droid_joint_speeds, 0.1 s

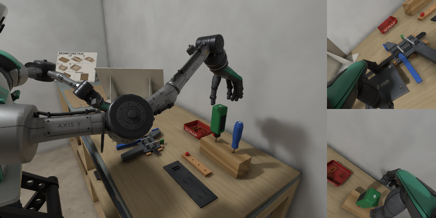R joints 85 15 -36 50 34 -82 15, 717 -198 266, 1 0 -100, 100 1 1, 74, tips 15 2 124, 21 91 125, 4 92 125, -12 92 122, -28 94 108. L joints 79 62 -90 136 38 -76 80, 413 143 77, 0 0 -100, -100 1 0, 76, tips 15 0 126, 23 -91 126, 6 -92 125, -10 -43 56, -22 -42 51. Torso joints 280. Base. Camera 190 -629 508, 49 77 -40, 84 -53 0

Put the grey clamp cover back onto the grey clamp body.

[-0.01, 0.01, 0.00, 0.03, 0.00, -0.01, 0.01, 0.22, 0.000, 0.000, 0.000, 0.000, 0.000, 0.000, 0.000, 0.000, 0.000, 0.000, 0.000, 0.000, 0.000, 0.000, 0.000, 0.01, -0.67, 0.08, -0.49, 0.03, -0.18, 0.06, 0.35, 0.000, 0.000, 0.000, 0.000, 0.000, 0.000, 0.000, 0.000, 0.000, 0.000, 0.000, 0.000, 0.000, 0.000, 0.000, 0.000, 0.000, 0.000, 0.00]
